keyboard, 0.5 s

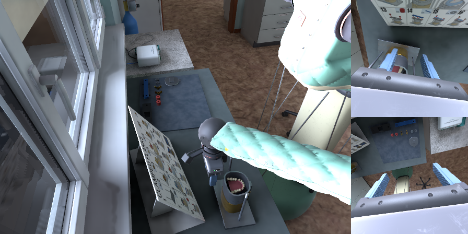R -38 272 1172, 0 100 0, -17 0 99, 110. L 88 721 464, 1 100 1, -13 0 99, 58. Camera 882, -3 69 72, 100 4 0

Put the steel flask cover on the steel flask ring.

R> d1 w2 L> a25 f11 w117 x4
